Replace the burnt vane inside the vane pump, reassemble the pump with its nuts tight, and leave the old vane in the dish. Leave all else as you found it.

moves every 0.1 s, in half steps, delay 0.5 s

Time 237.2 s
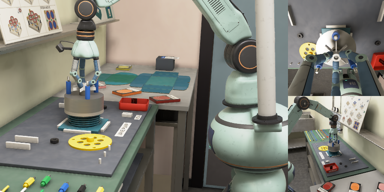C513 R452570588499600500566501575017t500483646i517508644m487507644e529470596

hold
R500504500
hold
hold
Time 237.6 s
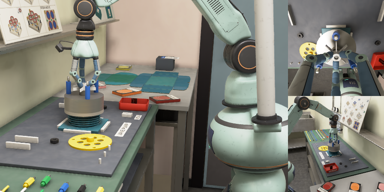C513 R451570588500600500565500576017t500484646i516509645m487507645e529470596

R500500500
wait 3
R500502500t500509496i489493494m511494494
R500504500t500502499i498499499m502499499
Rt500498500i501501500m499501500
Rt500496500i503502500m497502500
Rt500493500i505503500m493504500
R501502502t500493500i507504501m492505501
R503490501i507504501m491505501
R502474499i507504502m492505502
R499454498500494500500i500500501m498501501
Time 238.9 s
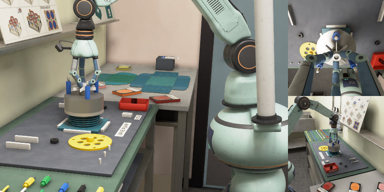C513 R451570588500600500565500576020t500483646i518510646m486508646e529470596

R499442498500484500500i497499500
R504448486500476500500m502499500
R507462468500470500500m502499500
R513482443500466500500i499499500
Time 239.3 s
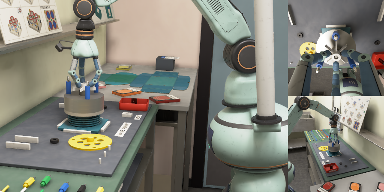C513 R452569588500600500565500576035t500475646i523513646m479512646e530470596

R519494422500464500500
R523500410500466500500
R523504408500466500500
R520512420499466498500
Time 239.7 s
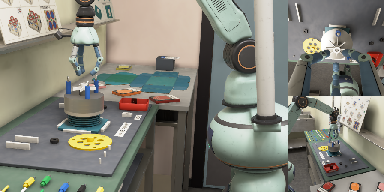C513 R452557586500600500555500584036t500475646i523513647m477513647e534466595

R516522434499466498500
R513536443498466501500
R512548452498466501500
R511562463500466500500
